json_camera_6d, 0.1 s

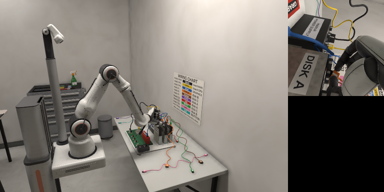R 151 205 1492, 85 28 44, -29 -44 85, 6, tips 27 46 156, 25 83 157, 9 64 89, -14 61 79, -31 60 72. Base. Camera 814, -1 -96 -29
{"arm": {"position": [0.151, 0.205, 1.492], "rotation": [-0.434, 0.853, 0.289, -0.293, -0.437, 0.850], "gripper": 0.006, "thumb": [0.027, 0.046, 0.156], "index": [0.025, 0.083, 0.157], "middle": [0.009, 0.064, 0.089], "ring": [-0.014, 0.061, 0.079], "little": [-0.031, 0.060, 0.072]}, "base": [0.000, 0.000, 0.000]}

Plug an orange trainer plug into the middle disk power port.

{"arm": {"position": [0.150, 0.209, 1.493], "rotation": [-0.432, 0.863, 0.262, -0.293, -0.409, 0.864], "gripper": 0.000, "thumb": [0.028, 0.069, 0.144], "index": [0.030, 0.062, 0.145], "middle": [0.009, 0.064, 0.089], "ring": [-0.014, 0.061, 0.079], "little": [-0.031, 0.060, 0.072]}, "base": [0.000, 0.000, 0.000]}
